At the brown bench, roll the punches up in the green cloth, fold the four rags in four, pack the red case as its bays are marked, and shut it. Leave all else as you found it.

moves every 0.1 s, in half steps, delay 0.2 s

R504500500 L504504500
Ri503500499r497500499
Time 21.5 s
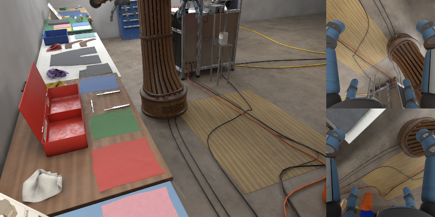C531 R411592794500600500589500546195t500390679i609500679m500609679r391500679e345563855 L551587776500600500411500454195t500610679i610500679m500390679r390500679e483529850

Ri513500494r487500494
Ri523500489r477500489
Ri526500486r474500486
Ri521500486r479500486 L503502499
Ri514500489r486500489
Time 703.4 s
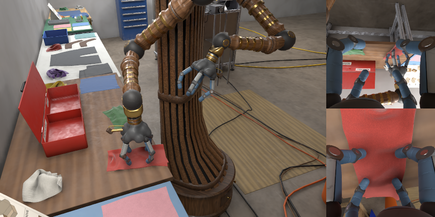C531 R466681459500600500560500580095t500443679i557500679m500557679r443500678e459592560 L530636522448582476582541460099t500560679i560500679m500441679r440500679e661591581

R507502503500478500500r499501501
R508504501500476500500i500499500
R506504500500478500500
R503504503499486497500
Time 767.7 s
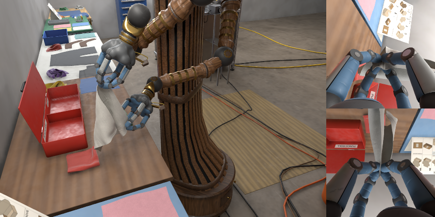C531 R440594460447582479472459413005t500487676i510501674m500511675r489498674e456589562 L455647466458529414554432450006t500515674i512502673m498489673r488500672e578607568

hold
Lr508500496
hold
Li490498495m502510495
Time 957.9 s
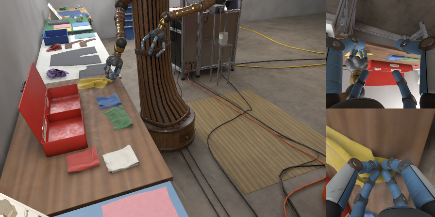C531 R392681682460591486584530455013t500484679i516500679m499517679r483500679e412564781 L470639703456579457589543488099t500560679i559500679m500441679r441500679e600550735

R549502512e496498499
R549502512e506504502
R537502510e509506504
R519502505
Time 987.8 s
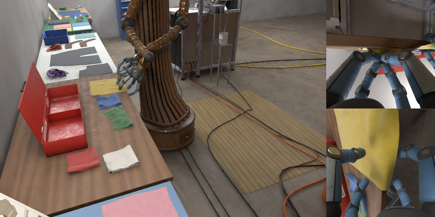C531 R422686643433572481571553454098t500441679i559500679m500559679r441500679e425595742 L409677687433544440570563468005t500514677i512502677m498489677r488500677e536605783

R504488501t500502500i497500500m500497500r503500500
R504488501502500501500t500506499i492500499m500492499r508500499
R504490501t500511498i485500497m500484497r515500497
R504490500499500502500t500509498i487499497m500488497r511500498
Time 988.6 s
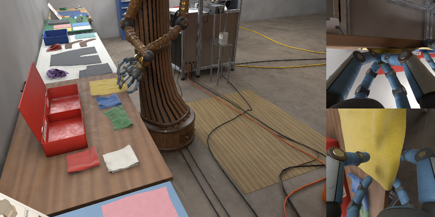C531 R422683642433572482571554455076t500454677i550502678m502549678r456500676e425595742 L409677687433544440570563468005t500514677i512502677m498489677r488500677e536605783

Rt500496502i500497501m496499500r494500502
R499496502497500501500m496504502
R497500501i506497502m496506502
Ri504498501m496504501
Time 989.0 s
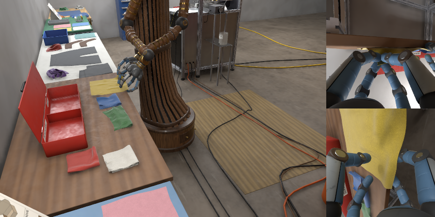C531 R423681642434572480571553454069t500456677i545502677m502545677r458500677e424594742 L409677687433544440570563468005t500514677i512502677m498489677r488500677e536605783

Rm497503501
Rt500502500i500499500m498501500r502500500
R502498501498500499500t500503499i496500499m499496499r503500500
R503496499t500506498i491500497m500491497r507500498
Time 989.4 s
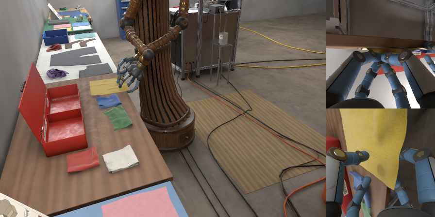C531 R422681642434572480571553454080t500451679i551500679m500551679r451500678e424594743 L409677687433544440570563468005t500514677i512502677m498489677r488500677e536605783

R504494500496500500500i490500498m500490498
R504494500496500500500r505500499
R504494500496500499500t500502500
R503494497496500499500t500502500i496499499m499496499r503500500e495498496
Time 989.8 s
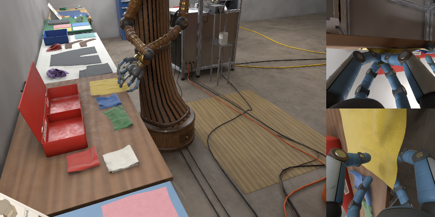C531 R423680641434572478572552453068t500457677i544501677m501544677r457500677e424594743 L409677687433544440570563468005t500514677i512502677m498489677r488500677e536605783

R503496497496500500500t500503500i496499499m499497499
R505496498496500500500i496500499m499497499r502500500
R505496498t500502500i496500499m499497500r502500500
R505496498498500499500t500502500i496500500m499497500r502500500
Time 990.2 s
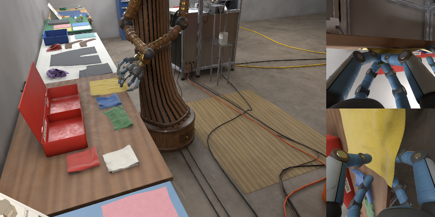C531 R424680641434572476572550452061t500460677i541500677m501540677r460500677e423593743 L409677687433544440570563468005t500514677i512502677m498489677r488500677e536605783

R505496498t500502500r502500500
R505496498t500503499i496500499m500496499r504500499
R506496496t500498502i503500502m500503502r497500502
R506496496t500503502i498500502m500498502r502500502
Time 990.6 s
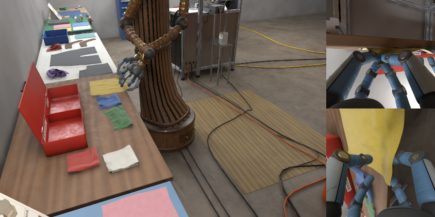C531 R425679640435572476572549451056t500462677i537500677m500537677r462500677e424594743 L409677687433544440570563468005t500514677i512502677m498489677r488500677e536605783

R507496498t500508502i494500502m500493502r507500502
R507496498t500502499i496500499m500496499r504500499
R505496498t500501500i499500500m500500501r501500500
R505496498t500505500i496500500m500497500r503500500
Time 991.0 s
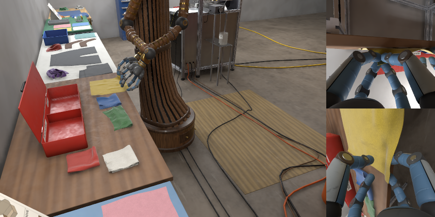C531 R426679639435572476572549451047t500467679i534500679m500534679r466500679e424594742 L409677687433544440570563468005t500514677i512502677m498489677r488500677e536605783

Ri495500501m500493501r507500501
R503500499i494500500m500493500r511500500
R503500499501500498500t500505500i495500500m500495500r505500500
Rt500505500i495500500m500495500r505500500
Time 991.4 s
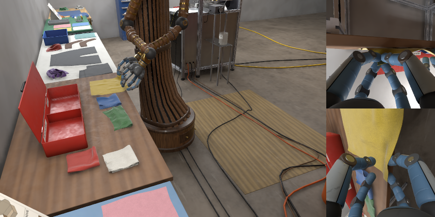C531 R427678638435572476572549451039t500471679i530500679m500530679r470500679e425595742 L409677687433544440570563468005t500514677i512502677m498489677r488500677e536605783

R502500501t500505500i495500500m500495500r505500500
R503500499t500505500i495500500m500495500
R503500499t500505500i495500500m500494500r505500500
R503500499501500498500t500505500i495500500m500494500r505500500
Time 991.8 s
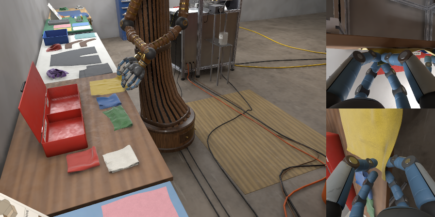C531 R427679638435572476573549451027t500477679i524500679m500524679r477500679e425595741 L409677687433544440570563468005t500514677i512502677m498489677r488500677e536605783

Rt500504500i494500500m500495500
R504500501t500504498i494500497m500494497r506500497
R504500501t500508496i488500494m500488494r512500494
R503500499501500498500t500504500i496500500m500495500r504500500
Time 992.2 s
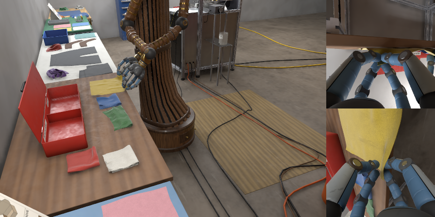C531 R427679637436573476573548451015t500483679i518500679m500518679r483500679e426595741 L409677687433544440570563468005t500514677i512502677m498489677r488500677e536605783

R503500499m500499502
R503500499t500503501i504499501m499498501r502501501
R503500499t500505500i504499500m499495500r505501500
Rt500506500m499494500
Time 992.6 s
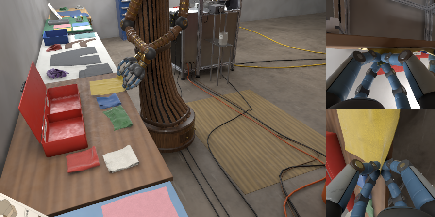C531 R428679637437574477573548452008t500486679i514501679m501514679r486499679e426595741 L409677687433544440570563468005t500514677i512502677m498489677r488500677e536605783

R502500501501500498500t500506499m499493499r507501499
Rt500507499m499490500r509501500
Rt500509499m499496497r510501499
Ri499500500m499494496r512500498
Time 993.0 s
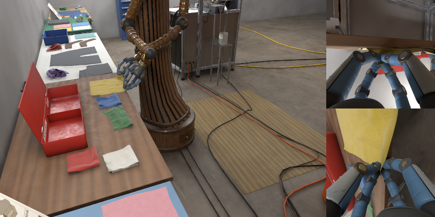C531 R428680636437574477574547452003t500490680i518500679m501513681r487499681e426596740 L409677687433544440570563468005t500514677i512502677m498489677r488500677e536605783

Rt500511493i490500496m498481492r518500492
Rt500515489i482499491m497473488r527500486
Rt500519487i478499488m497467484r533500482
Rm497470483
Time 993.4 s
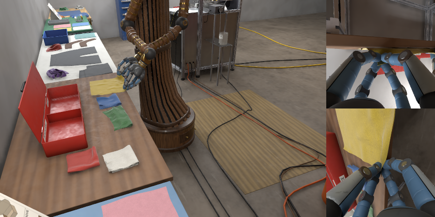C531 R428680636437574477574547452000t500492682i517501678m503510683r488500684e426596740 L409677687433544440570563468005t500514677i512502677m498489677r488500677e536605783

hold
Ri480500488
Rr531501482
R501490503 L502492501499500502500
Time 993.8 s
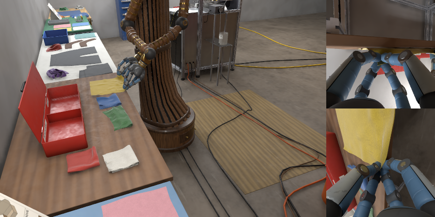C531 R428680636437574477574547452000t500490682i516500678m503507683r490499684e426596740 L409677687433544440570563468005t500514677i512502677m498489677r488500677e536605783

R501466503 L502470501499502502500
R501444503500498500500 L503452503497504501500
R502436501500496500500 L503444503497506503500t500495498i492498496m502508496r508500496
R501436503 L503444503499508504500t500495497i491498495m502509495r509500495
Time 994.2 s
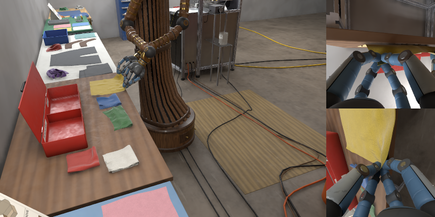C531 R428675636438574477574547452000t500490682i516500678m503507682r490499684e425595741 L409673687432543440570564467005t500514677i512502677m498489677r488500677e537605783

R501436503499498502500 L504444501499508504500i492498496m501508496r508500496
R500438500499496502500 L504448501497506503500t500494496i490498494m501511494r510501494
R496440500500494500500 L497450501493504506500t500495498i492498496m502508496r508500496
R494444500501494498500 L496452500493502508500t500495497i491498495m502509495r509500495
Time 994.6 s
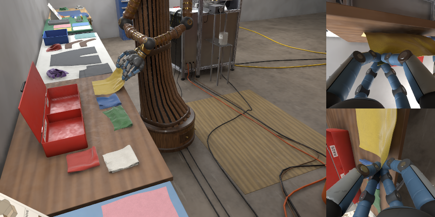C531 R429661637438574475575547454000t500490682i516500678m503507682r490499684e422593743 L410661688429541443566565463005t500513677i512502677m498489677r488500677e546604779

R493446502501494498500 L495452502492500510500t500496498i493498496m502507496r507500496
R493446502501494498500e478484502 L496452500491500512500
R494446500501494498500 L496452499491500512500
R494448498500494500500 L496452499492500510500
